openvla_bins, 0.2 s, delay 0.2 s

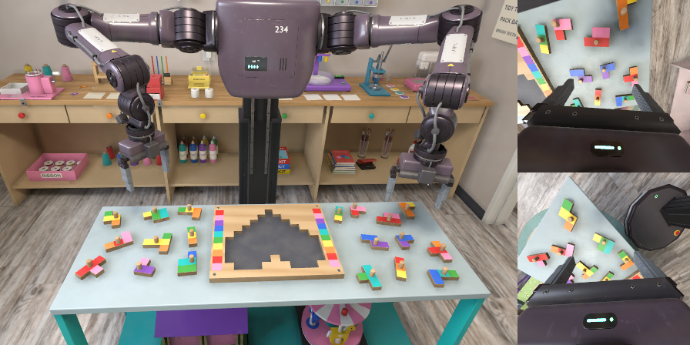R -300 11 932, -3 85 53, 58 -42 70, 110. L 394 70 871, -3 84 53, 97 15 -18, 110. Base. Camera 651, 3 -85 -53

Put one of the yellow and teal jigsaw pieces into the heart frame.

127 136 133 128 128 128 255 127 137 133 128 128 128 255 128 128 128
